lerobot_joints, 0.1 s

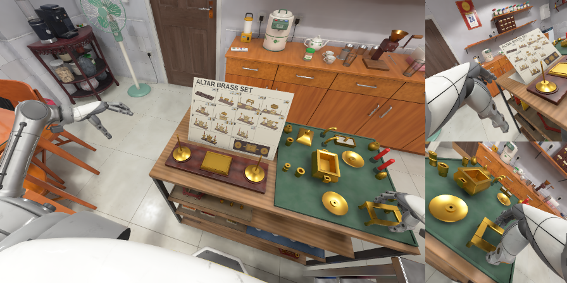R joints -9 33 16 123 40 -79 -3, 463 -488 54, 2 0 -100, 99 12 2, 69, tips 12 8 134, 25 93 136, 7 93 135, -10 43 68. L joints -13 48 34 114 93 -69 -20, 466 523 177, 25 -38 -89, -88 30 -38, 104, tips 9 10 133, 25 -112 135, 6 -113 135, -11 -113 131. Torso joints 799. Base. Camera 125 24 652, 60 19 -77, 30 -95 0
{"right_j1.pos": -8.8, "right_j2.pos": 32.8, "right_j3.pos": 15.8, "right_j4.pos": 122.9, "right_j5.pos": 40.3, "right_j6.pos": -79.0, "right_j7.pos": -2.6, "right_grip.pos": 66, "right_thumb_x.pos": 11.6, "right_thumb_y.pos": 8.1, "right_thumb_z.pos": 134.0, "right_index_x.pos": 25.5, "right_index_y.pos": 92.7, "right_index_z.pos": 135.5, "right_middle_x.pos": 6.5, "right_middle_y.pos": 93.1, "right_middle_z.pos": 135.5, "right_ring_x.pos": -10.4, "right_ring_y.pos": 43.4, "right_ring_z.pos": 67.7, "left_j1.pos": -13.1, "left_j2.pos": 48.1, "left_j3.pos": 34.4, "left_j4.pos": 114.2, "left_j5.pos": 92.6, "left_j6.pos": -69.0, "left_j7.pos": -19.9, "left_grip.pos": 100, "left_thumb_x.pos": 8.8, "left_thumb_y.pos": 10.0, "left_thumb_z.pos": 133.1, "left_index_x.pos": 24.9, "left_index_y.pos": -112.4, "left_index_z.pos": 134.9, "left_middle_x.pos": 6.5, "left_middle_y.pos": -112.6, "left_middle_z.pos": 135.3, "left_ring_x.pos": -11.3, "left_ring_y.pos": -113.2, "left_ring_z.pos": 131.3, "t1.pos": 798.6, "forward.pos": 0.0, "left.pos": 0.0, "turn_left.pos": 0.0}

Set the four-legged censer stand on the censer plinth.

{"right_j1.pos": -8.6, "right_j2.pos": 32.9, "right_j3.pos": 16.1, "right_j4.pos": 123.4, "right_j5.pos": 40.5, "right_j6.pos": -79.6, "right_j7.pos": -2.3, "right_grip.pos": 52, "right_thumb_x.pos": 13.3, "right_thumb_y.pos": 33.3, "right_thumb_z.pos": 131.7, "right_index_x.pos": 24.6, "right_index_y.pos": 80.4, "right_index_z.pos": 134.8, "right_middle_x.pos": 6.8, "right_middle_y.pos": 81.4, "right_middle_z.pos": 133.3, "right_ring_x.pos": -10.4, "right_ring_y.pos": 43.4, "right_ring_z.pos": 64.7, "left_j1.pos": -13.1, "left_j2.pos": 48.1, "left_j3.pos": 34.4, "left_j4.pos": 114.2, "left_j5.pos": 92.6, "left_j6.pos": -69.0, "left_j7.pos": -20.0, "left_grip.pos": 100, "left_thumb_x.pos": 8.8, "left_thumb_y.pos": 10.0, "left_thumb_z.pos": 133.1, "left_index_x.pos": 24.9, "left_index_y.pos": -112.4, "left_index_z.pos": 134.9, "left_middle_x.pos": 6.5, "left_middle_y.pos": -112.6, "left_middle_z.pos": 135.3, "left_ring_x.pos": -11.3, "left_ring_y.pos": -113.2, "left_ring_z.pos": 131.3, "t1.pos": 798.7, "forward.pos": 0.0, "left.pos": 0.0, "turn_left.pos": 0.0}
